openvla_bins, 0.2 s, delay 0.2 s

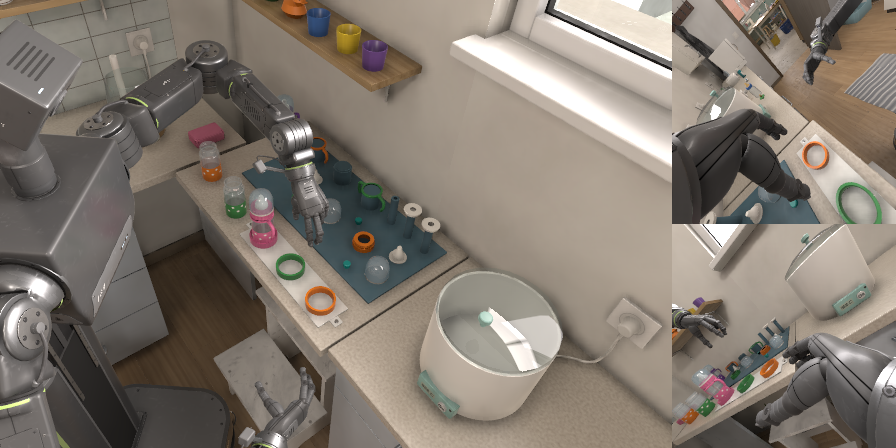R -106 305 1003, -33 -59 73, 94 -20 26, 76, tips 13 -5 104, 18 84 106, 3 84 106, -10 84 102, -23 82 89. L -69 9 1128, -8 69 72, -49 -65 57, 71, tips 13 2 104, 20 -81 107, 5 -82 105, -8 -34 55, -18 -33 50. Base. Camera 1028, 5 -69 -72

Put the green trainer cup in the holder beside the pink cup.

126 101 150 129 114 114 242 128 128 128 128 128 128 128 128 128 128 128 128 128 128 128 106 107 148 128 129 127 190 128 126 129 128 127 128 128 127 128 128 128 128 128 128 128 128 128 128
